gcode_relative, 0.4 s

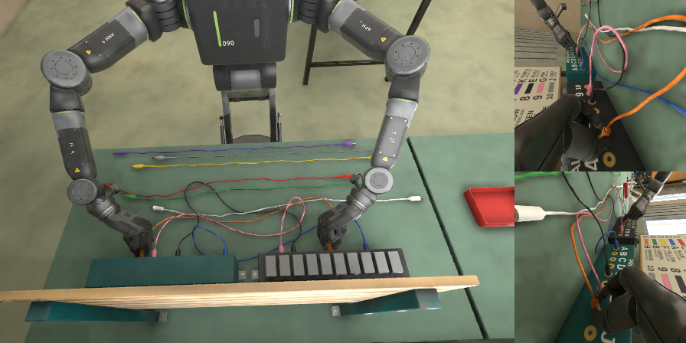R 646 -310 62, 72 2 -69, -1 100 2, 2, tips 16 35 124, 16 58 125, 7 45 63, -10 43 56, -22 42 51. L 653 224 62, 72 -4 -69, 3 100 -2, 0, tips 16 -36 124, 19 -59 125, 7 -45 62, -10 -43 56, -22 -41 51. Base. Camera 832 32 809, -50 -1 -87, 4 100 -3

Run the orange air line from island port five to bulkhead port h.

T1 G91 G1 X-0.8 Y0.0 Z0.2 A0.0 B0.0 C0.0 S5.2
T1 M100 (thumb) 0.0 -11.3 3.2
T1 M100 (index) -0.2 12.5 3.3
T2 G91 G1 X0.0 Y0.0 Z0.0 A0.0 B0.0 C0.0 S3.9
T2 M100 (thumb) -0.1 12.2 3.4
T2 M100 (index) 1.0 -14.2 4.5
M100 (base) 0.3 -0.1 0.0
